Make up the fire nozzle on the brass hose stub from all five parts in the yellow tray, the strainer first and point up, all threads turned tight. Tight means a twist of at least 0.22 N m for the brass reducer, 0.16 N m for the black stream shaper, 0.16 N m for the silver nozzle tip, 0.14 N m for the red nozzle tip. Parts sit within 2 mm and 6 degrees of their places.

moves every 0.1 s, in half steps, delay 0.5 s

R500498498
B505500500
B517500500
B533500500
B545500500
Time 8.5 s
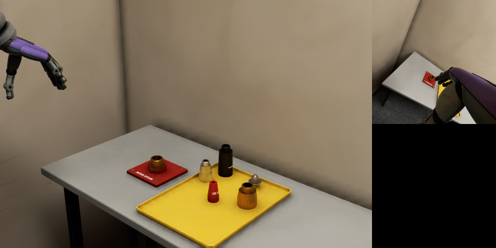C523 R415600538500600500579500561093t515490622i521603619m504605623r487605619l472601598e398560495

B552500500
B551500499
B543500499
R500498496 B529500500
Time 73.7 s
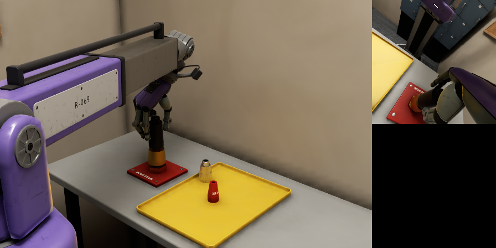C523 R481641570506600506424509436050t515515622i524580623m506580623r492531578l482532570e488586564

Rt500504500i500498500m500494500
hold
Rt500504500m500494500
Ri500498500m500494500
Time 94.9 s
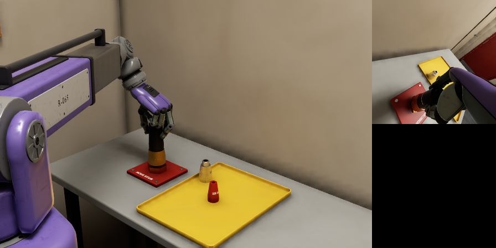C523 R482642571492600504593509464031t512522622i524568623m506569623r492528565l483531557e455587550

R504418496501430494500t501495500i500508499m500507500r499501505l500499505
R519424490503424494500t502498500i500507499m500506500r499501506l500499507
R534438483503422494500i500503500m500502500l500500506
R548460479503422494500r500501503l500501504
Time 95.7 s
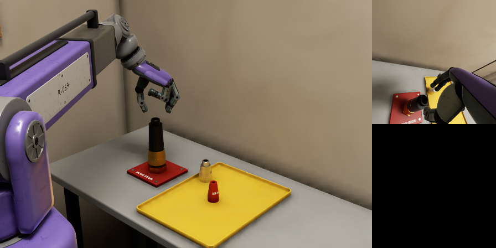C523 R484623570495600500598505521046t514517622i524578623m506578623r492529571l483530562e454573538

R559528476504422498500r500501503l500501505
R555538477502422500500
R550546479502422500500
R544556482502422502500
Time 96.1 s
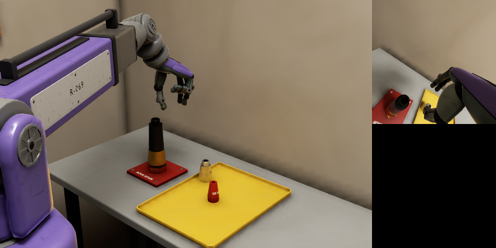C523 R495620566499600499573502569044t514518622i524577623m506577623r491531575l483531565e468570522

R536564483502424502500
R527574487500424502500
R521580490500424502500
R513576493500434502500
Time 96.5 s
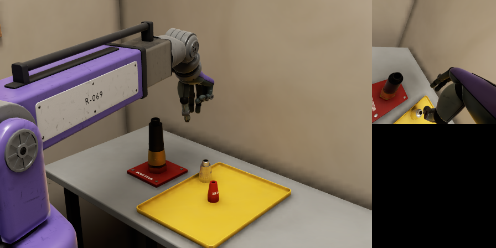C523 R506626562501600500526500597044t514518622i524577623m506577623r491532578l482532569e487575512

R507564495500448502500
R502540496500470502500
hold
hold
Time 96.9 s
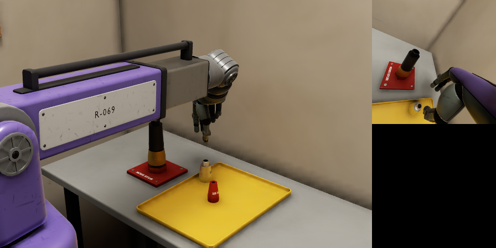C523 R513640559501600500473500596044t514518622i524577623m506577623r491532579l482532570e507585512

R498496496500500500500
R500498498
R500498498
R500508498
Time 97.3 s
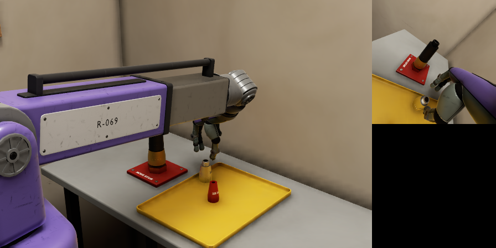C523 R514651559500600501445499583044t514518622i524577623m506577623r491532579l482532570e517596518

R500524496
R502540496
R502546496
R500548496
R500546498
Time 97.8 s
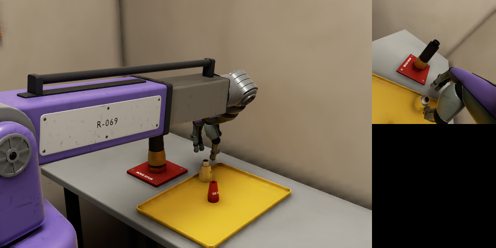C523 R514651559500600500445500583044t514518622i524577623m506577623r491532579l482532570e517597518

R500536498
R500516498
hold
hold
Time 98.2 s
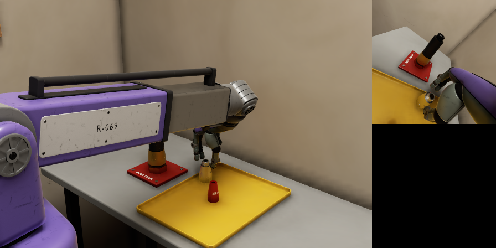C523 R514658559500600500445500583044t514518622i524577623m506577623r491532579l482532570e518603518

Rt501501500i500498500m500499500
Rt501504500i500495500m500496500
hold
Rt500504500i500495500m500496500
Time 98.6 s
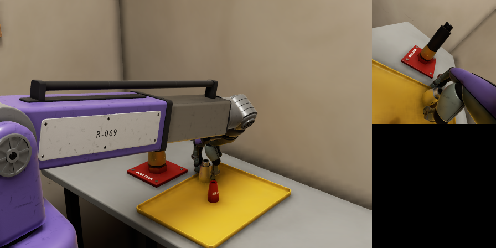C523 R514666559500600500445499583044t514518622i524577623m506577623r491532579l482532570e518609518

Rt500503500i500495500m500496500
Rt500503500m500496500
Rt500503500i500495500m500496500
Rt500504500i500495500m500496500
Rt500504500i500498500m500496500
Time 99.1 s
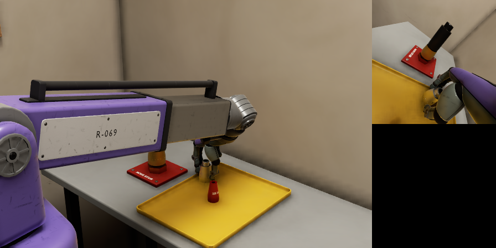C523 R514666559500600500445500583037t515521622i524573623m506573623r491532579l482532570e518609518

Rt500499500i500501500m500496500
Rt500504499i499496499m500499499
Rt501511497i499492498m500496498r500499496l500500498
R500494498500498500500t501515496i499491498m500495498l501499496
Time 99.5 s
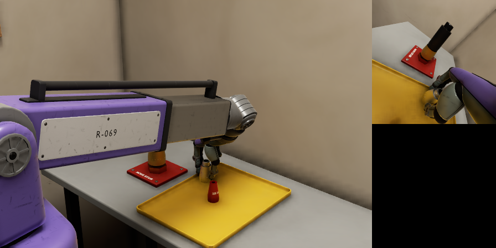C523 R514666559500600500445500583030t515524622i524568623m506569623r491532579l482532570e518609518

R500474498500490500500i499493499r500499496
R500448498500480500500i499493499r500499496l502499496
R498418498500466500500i499492499r500499496l501500496
R496396500500452500500t501514496i499491498m500494498r500499496l501500496
R486384503500440500500t502516496i499490498m499493498r500499496l501499496
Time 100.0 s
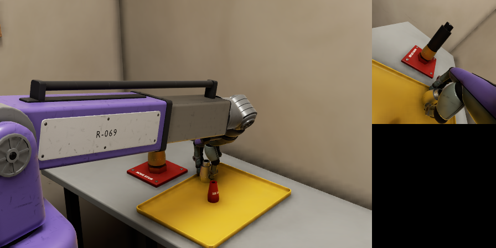C523 R514666559500600500445500583027t515524622i524566623m506567622r492531577l482532569e518609518

R475386508500434500500t502517495m499492497r500499496l501500496
R456394516500430502500i498490498r500499496
R442404522500430502500r500499496l500500498
R423422529500430502500r500499496l500500498
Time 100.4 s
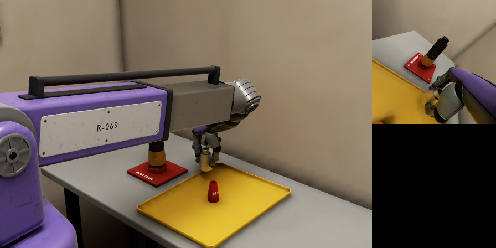C523 R514654559500600500431500572026t515525622i524566623m506567623r492530573l483531563e520602521

R410438533500432500500
R404458535498440500500r500500496
R406472533498448502500
R429494525500460502500
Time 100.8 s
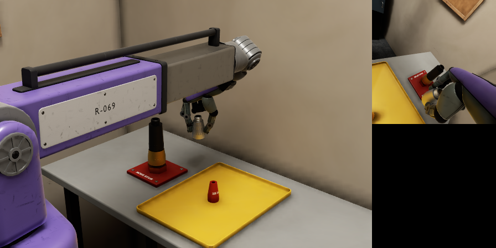C523 R508632561500600501406500534026t515526622i524566623m506567622r492529569l484531559e521583532

R454512518500474502500
R479514506500488500500
hold
R498498498
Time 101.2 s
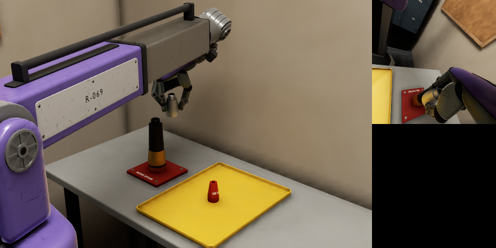C523 R490622568501600500400501491026t515526622i524566623m506566622r492528565l484531557e508572549

R498498498500500502500
hold
hold
R498498496
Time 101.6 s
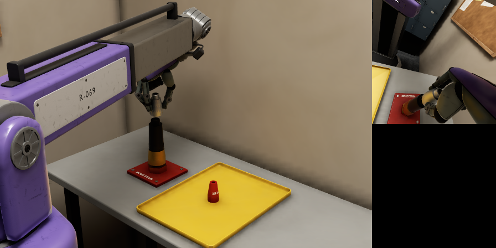C523 R482623571500600500403500474026t515526622i524566623m506566622r492528565l484531556e498573558

R498504496
R497508494
R497508494
R496508496
R498508498
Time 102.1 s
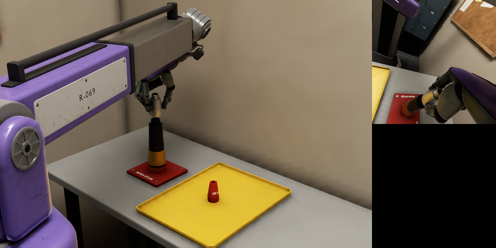C523 R482623571499600500403499474026t515526622i524566623m506566622r492528565l484531556e498573559

R500508498
R500506498
R500504498
R498504498
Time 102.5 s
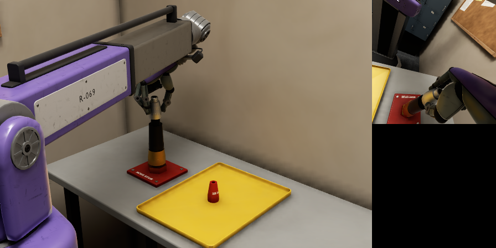C523 R481625570499600500403499474026t515526622i524566623m506566622r492528565l484531556e497575558

R498502496
R500496498
R500496498m501495499
hold
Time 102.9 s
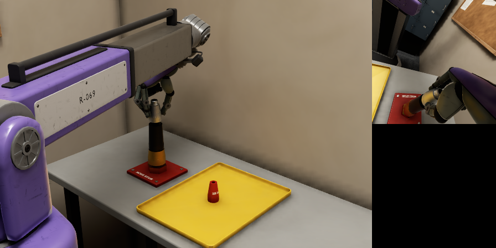C523 R481627571499600500403499474025t515526622i524566623m506566622r492528565l484531556e497577558

hold
hold
hold
R498498496500528498500
R498498496500560498500
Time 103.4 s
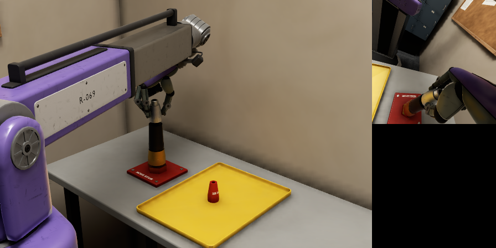C523 R481628571499600500403499474026t515525622i524566623m506566622r492528565l484531556e497577558

R498498498502590500500
R498498498502608500500
R498498498500620500500
R500500498500624500500
R500500498502624500500
R500498498502624498500t504518495m499494498
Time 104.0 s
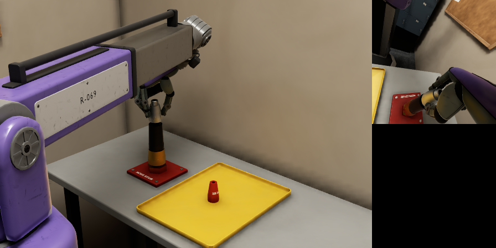C523 R481628571500600500400500493026t514525622i524565623m507566622r492528565l484531556e498577553

R500500498502624498500
R500500498502622498500
R500500496502620498500
R500500498500622498500
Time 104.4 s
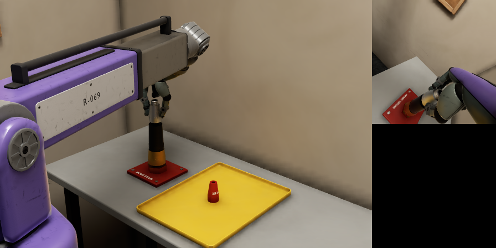C523 R481628571500600499425501566026t514525622i524565623m507566623r492528565l484531556e494577533

R500500498500624498500
R500500498500624498500
R500500498498624498500
R500500498498624498500
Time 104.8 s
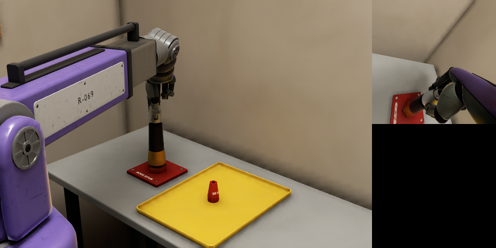C523 R481628571499600499500501600025t514525622i524566623m506566622r492528565l484531556e476577520

R500500498498624498500i498488497m500492497
R500500496498624498500
R500500496496622500500
R500498498496620502500
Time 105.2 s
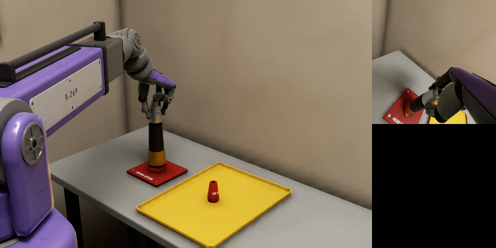C523 R482628571498600501575501566025t515526622i524566623m506567623r492528565l484531556e459577525

R500498498496604502500
R500498498498582500500
R500498498498548500500
hold
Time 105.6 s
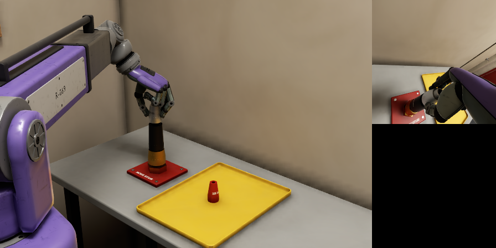C523 R482628571499600502599501487025t515526622i524566623m506567622r492528565l484531556e451577545

hold
hold
Rt501509498i499494499m500497499r500500499
R500498498500494500500t500501500i500501500m500501500r500499500
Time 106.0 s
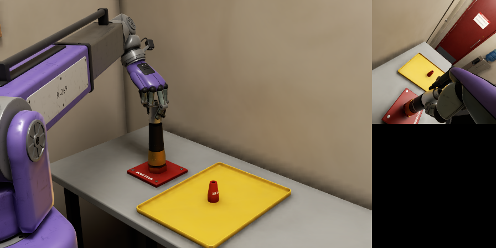C523 R482628571500600501566501425025t515526622i524566623m506566622r492528565l484531556e457577564

R500500498500472500500t500499500r499500500
R500500498502446502500r500500499
R500500498504416504500t500499500i500501500m500501500r500500499
R500498498505394507500t500499500m500501500
R500498498505384507500t500495500i500505500m500505500r500501500l500500501
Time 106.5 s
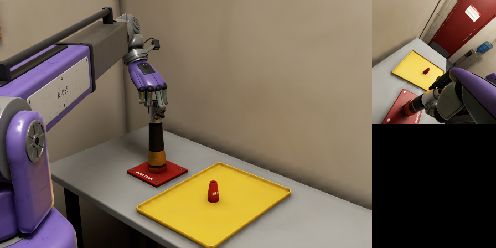C523 R482628571500600500559500420026t515526622i524566623m506566622r492528565l484531556e458577566

R502498498503382508500t499492499i500510499m501509500r500501505l499500505
R502498500501382508500t499495500i500508500m501509500r500501506l500499507
R502498500501382508500i500504500m501504500r500500506l499501509
R500498500499382510500r499502507l500501505
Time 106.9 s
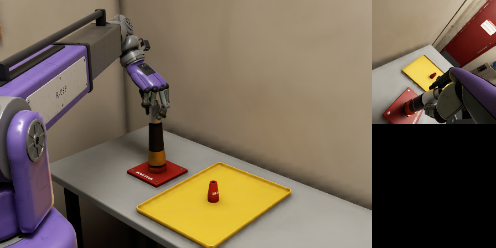C523 R482628571498600501583502444029t516524622i524568623m505569622r492528565l484531556e454577558

R500496500497382510500l500501503
R500496502495382508500r499502504l500501502
R498498500495382506500l500501505
R496498500494382503500r500501502
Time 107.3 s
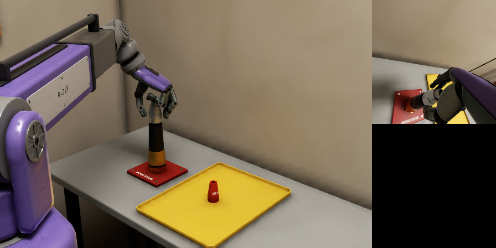C523 R482629571492600497597508522044t515518622i524577623m506577623r492529569l483530560e455576538

R496498500492382503500
R496498500492382501500
R496498498494382501500
R497498494496382502500l500500501
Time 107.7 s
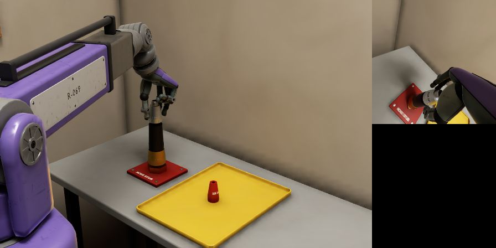C523 R481628571493599487550515585044t515518622i524577623m507577623r491531576l483531566e467574528

R497498494498382502500
R497498494500382502500
R499498492500382502500
R501498492498382500500
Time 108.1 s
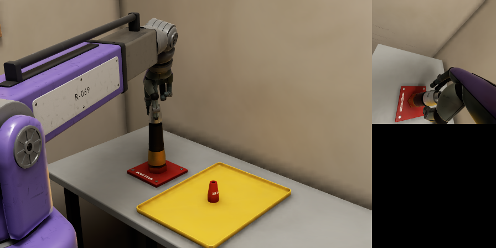C523 R481629571505598480481520596044t515518622i524577623m507577623r491532579l483532569e480574533

R501498492498382500500
R501498492498380500500
R503498492498384500500
R503498494496400500500
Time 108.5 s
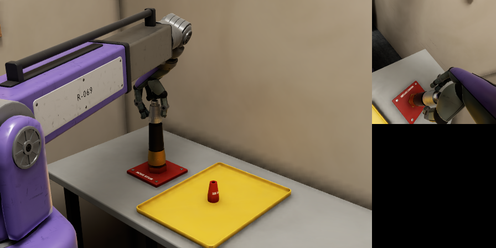C523 R481629571521597491412523543044t515518622i524577623m507577623r491532579l482532570e487573543

R503498494496424500500
R502498496498456500500
R500498498498482500500
R500498498
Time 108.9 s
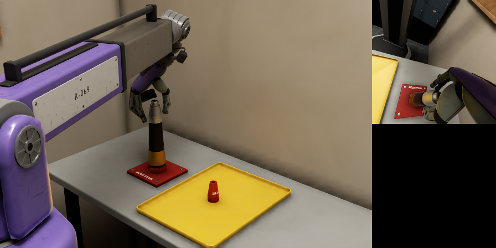C523 R481629570521597510409523464044t515518622i524577623m507577623r491532579l482532570e485573555

hold
hold
hold
Rt500502500i500497500m500499501
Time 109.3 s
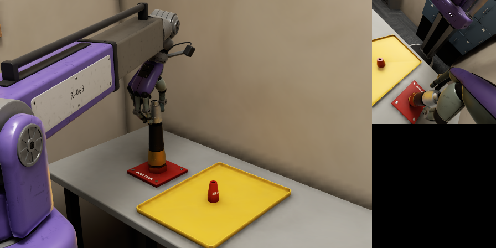C523 R481629570514597518440523423044t515518622i524577623m507577623r491532579l482532570e480573560

Rt500505500i500494500m500496501
Ri500493500m500495500
Rt500505500i500493500m500494500
Rt500504500i500493500m500494500
Rt500499500i500493500m500494500
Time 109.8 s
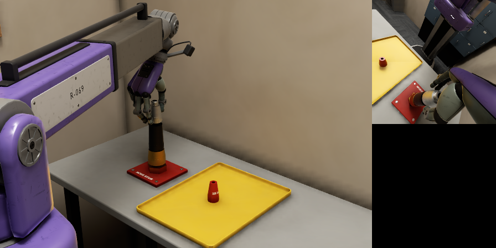C523 R481629570513597518443522421044t515518622i524577623m507577623r491532579l482532570e480574561

Ri500493499m500494499
Ri499498500m500494500
Rt501506499i499495499m500498499
Rt501513497i499492499m499495498r500499496l500500498
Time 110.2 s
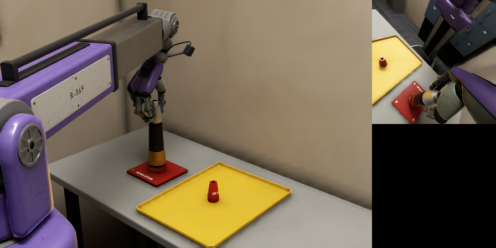C523 R481629570513597518443522421033t515522622i524569623m507571623r491532579l482532570e480574561

Rt502520495i498488498m499492496l501499496
Rt501517496i498489498r500499496
R500498498502504500500r500499496l502499496
R500498500502528500500t501518495i498489498m500492497r500499496l501500496
R498498502500558500500t502519494m500491497r500499496l501500496
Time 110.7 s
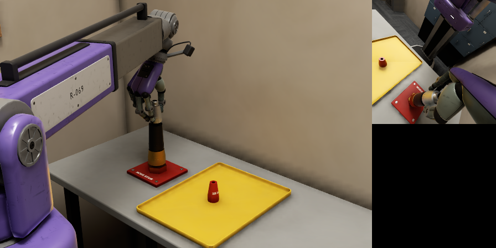C523 R481629570513598518443522421030t515521622i524566623m507567624r491532579l482532570e480574561

R498498504500590500500r500499496l501500496
R498498504500610500500r500499496l501500496
R498498504502622500500
R500498504502624500500r500499496l500500497
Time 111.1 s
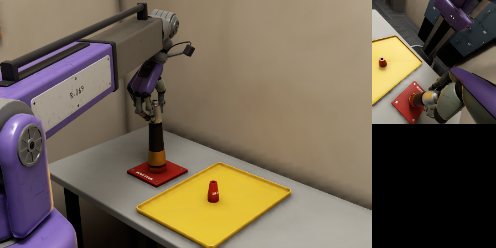C523 R481629570513597518442522421027t515523622i524565623m506566622r491531575l483531566e480574561

R502498504502626500500
R502498504502624500500r500500496
R504498502502624500500
R504498500502624500500t504519495r500500496
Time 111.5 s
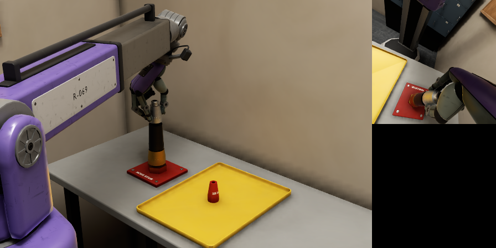C523 R481629570521597508410523464027t514524622i524565623m506566623r492529570l484531560e485574556

R506498501502624500500
R506498499502622498500
R506498497500622498500
R505498494500624498500
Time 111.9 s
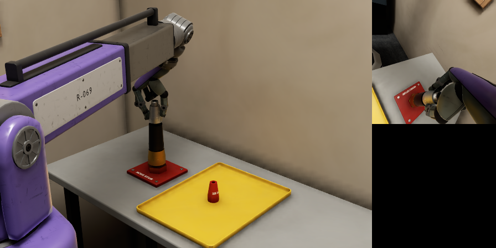C523 R481629571520597489414523545027t513523622i524564623m506566623r492529567l484531557e487574544

R505498494500626498500
R505498492500624498500
R503498492500624498500
R501498490498624498500t505518495i498488497
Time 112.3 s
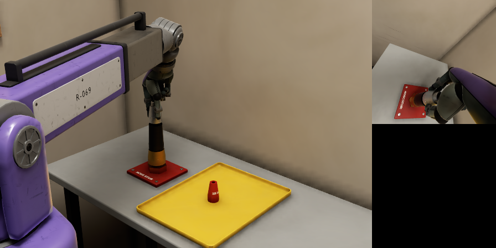C523 R481629572504597478477523595027t513523622i524564623m506566623r492529565l483531556e480574534

R501498490498622500500
R499498490498624500500
R497498492498624500500
R497498492498624500500
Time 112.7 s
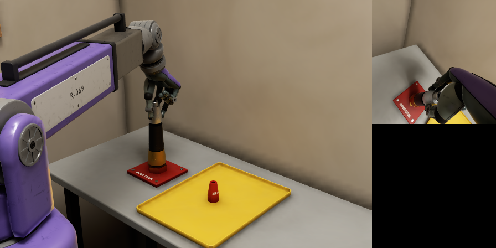C523 R482629572486597482557523579027t513524622i524565623m506566623r492528565l483531556e469574532

R495498491498624500500
R495498493498622502500
R494498495498604502500
R494496495498582502500
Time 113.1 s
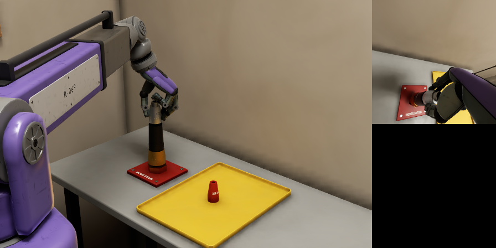C523 R482629571477597499597523508027t515524622i524565623m506566623r492528565l483531556e462574541

R496496498498548502500
hold
R498498498500504500500
hold
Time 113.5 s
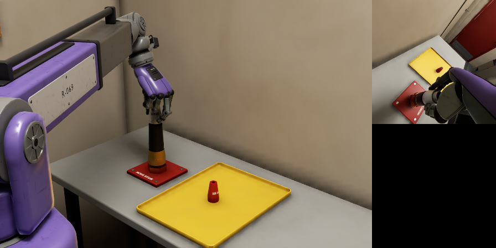C523 R482629570484597517570523432027t515524622i524565623m506566623r492528565l483531556e463574553

hold
hold
Rt501509498i499493499m500496499r500500499
R498496500502494500500t500499500i500499500m500499500r500501500l499500500
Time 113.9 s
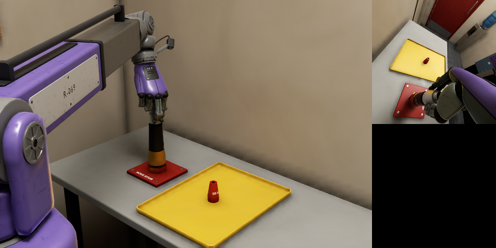C523 R482629570491597521540522411027t515524622i524565623m506566623r492528565l483531556e466574558

R500496500502470502500i500501500m500501500r499500500l500500499
R502498500500442502500t500499500r500500499l501500500
R502498502500412500500t500499500i499500500m500501500r500499500l501500500
R502498504502390498500t500499500i500500499m500501500
R502498504502378498500t500495500i500505500m500505500r500500501l500500501
